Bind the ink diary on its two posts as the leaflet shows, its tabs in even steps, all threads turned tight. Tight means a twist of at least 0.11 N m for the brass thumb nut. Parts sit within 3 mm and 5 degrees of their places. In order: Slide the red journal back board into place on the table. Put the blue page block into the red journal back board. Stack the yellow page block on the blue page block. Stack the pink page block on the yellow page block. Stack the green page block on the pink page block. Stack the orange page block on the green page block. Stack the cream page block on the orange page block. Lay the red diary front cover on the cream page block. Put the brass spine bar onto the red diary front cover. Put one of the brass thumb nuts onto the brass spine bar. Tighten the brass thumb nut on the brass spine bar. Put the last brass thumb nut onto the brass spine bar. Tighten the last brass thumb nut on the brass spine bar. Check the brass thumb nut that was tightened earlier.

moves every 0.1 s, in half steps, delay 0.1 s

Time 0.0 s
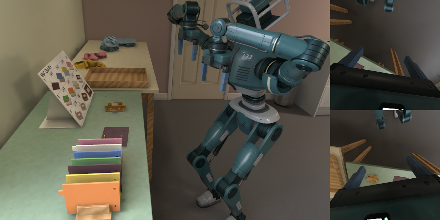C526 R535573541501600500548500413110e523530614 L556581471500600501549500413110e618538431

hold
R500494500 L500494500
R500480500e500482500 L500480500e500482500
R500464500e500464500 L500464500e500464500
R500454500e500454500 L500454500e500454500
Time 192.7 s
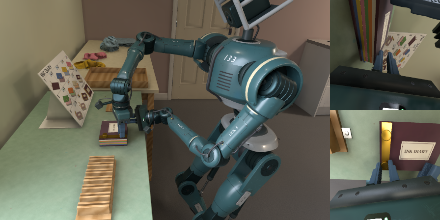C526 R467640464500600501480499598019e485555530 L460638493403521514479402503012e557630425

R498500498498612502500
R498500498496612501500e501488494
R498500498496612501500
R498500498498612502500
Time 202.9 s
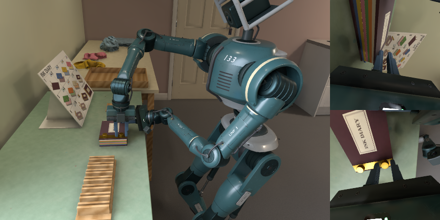C526 R466640464499600500597501524029e485552529 L460638493403521514479402503012e557631425

R500502502502396500500
R500500500500396500500
R500500500502396498500
R498500500502396500500
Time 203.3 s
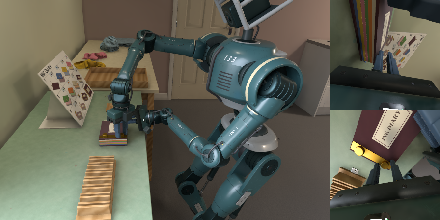C526 R467640464500600500545500590029e485554530 L460638493403521514479402504012e557631425

R500502500502396500500
R500502500500396498500
R498500500500396498500
R498500502502394500500e500500500
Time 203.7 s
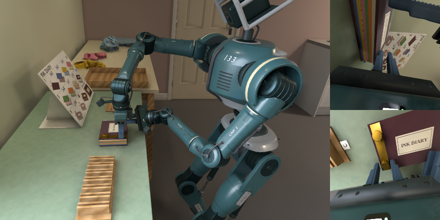C526 R467640464500600500479500598029e485556531 L460638493403521514479402503012e557631425

R500500500502396500500
R500500500502396500500
R500502500502396498500
R500502500502396498500
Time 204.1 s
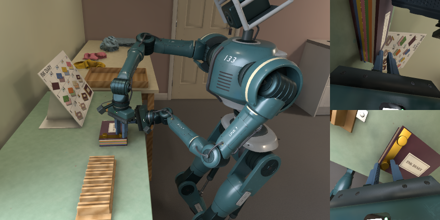C526 R466640464499600501416499554029e485556531 L460638493403521514479402503012e557631425

R498502500500396500500
R498500502500396500500
R500500500502396498500e500496498
R500500500502394498500
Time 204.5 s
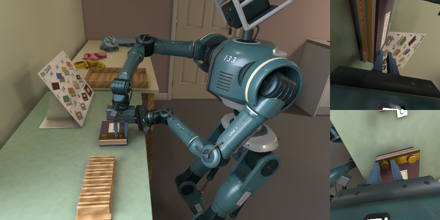C526 R466640464499600500405499470029e485558531 L460638493403521514479402504012e557631425

R500500500502396500500
R500502502502396500500
R500502500502396498500
R498500500502396498500
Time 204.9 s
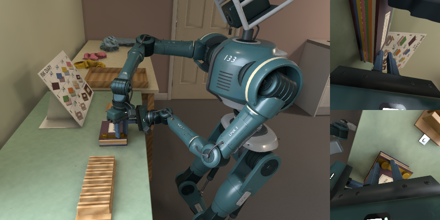C526 R467640464499600501453500412029e485559532 L460638493403521514479402504012e557631425

R498500500500396500500
R500500500500396500500
R500500500502396498500
R498500500502396498500e500498498
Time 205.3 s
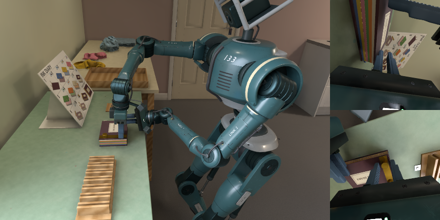C526 R467640464499600500529500404029e485560533 L460638493403521514479402504012e557631425

R500502500502418500500
R500500500500460500500
R500500500500490500500
hold
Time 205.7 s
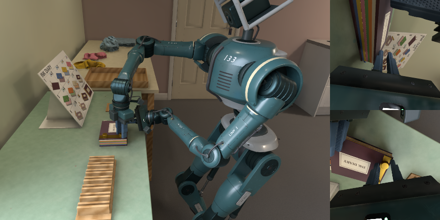C526 R467640464499600500569501428029e485560533 L460638493403521514479402503012e557631425

R500502500500500500484
hold
hold
hold
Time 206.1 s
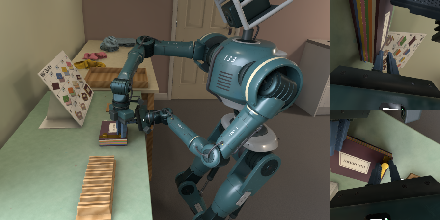C526 R467640464499600500569501428020e485560533 L460638493403521514479402504012e557631425

hold
hold
R498500500500524500490
R498500500500564500500
R500500500498594500500
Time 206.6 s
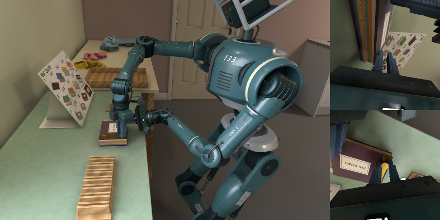C526 R466640464499600500559501419019e485560532 L460638493403521514479402504012e557631425

R500500500498604502500
R500500500498606500500e500492498
R498500500498606500500
R498500500498606500500
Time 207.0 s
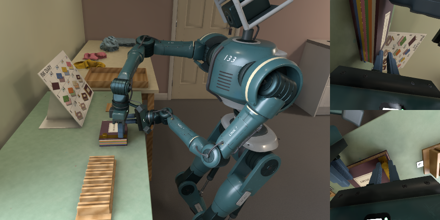C526 R467640464499600501477500403019e485559532 L460638493403521514479402504012e557631425

R498500500498604502500
R500500500500604502500
R500500500498606500500
R500500500498606500500e500494498
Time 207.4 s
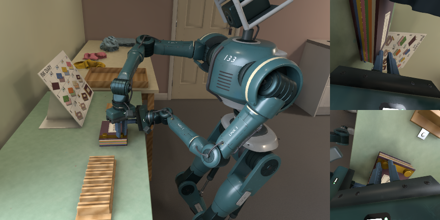C526 R467640464499600501416500446019e485559532 L460638493403521514479402504012e557631425

R500500500498606500500
R500500500498606502500
R500500500498606502500
R500500500498606500500e501490496
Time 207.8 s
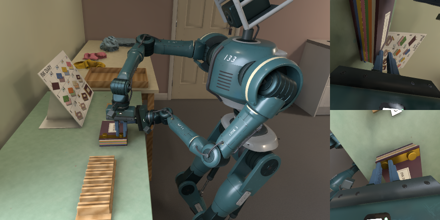C526 R466640464499600500401499511019e485558531 L460638493403521514479402504012e557630425

R500500500498606500500
R500500500500590500500
R500500500500562500500
R500500500500544500500
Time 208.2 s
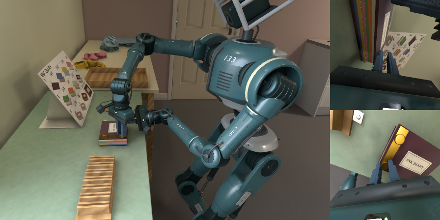C526 R466640464500600501433499575019e485556531 L460638493403521514479402504012e557631425

R500500500500538500500
R500500500500488500500 L500500500500500500500
hold
hold
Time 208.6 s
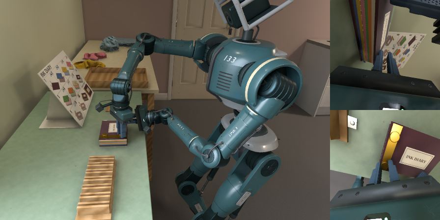C526 R467640464500600501436499577019e485556531 L460638493403521514480402504012e557631425

hold
hold
L500506500
R498500500500506500500 L500510500
R498500500500540500500
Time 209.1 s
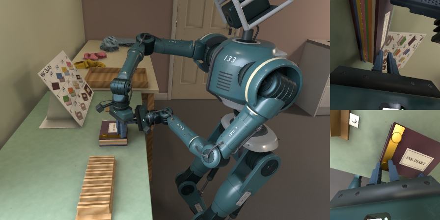C526 R467640464500600501436499577019e485556531 L460638493403520514480402503012e557631425

R498500500500578500500
R500500500500594502500
R500500500498598502500
R500500500498598500500e501490496
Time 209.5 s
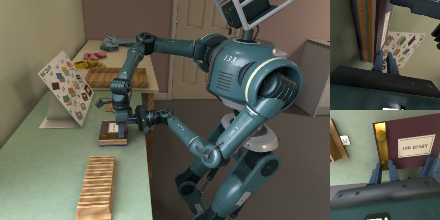C526 R467640464499600500493499600019e485556531 L460638493403520514480402503011e557631425

R500500500498598500500
R498500500500598500500
R500500500500592500500
R498500500500558500500
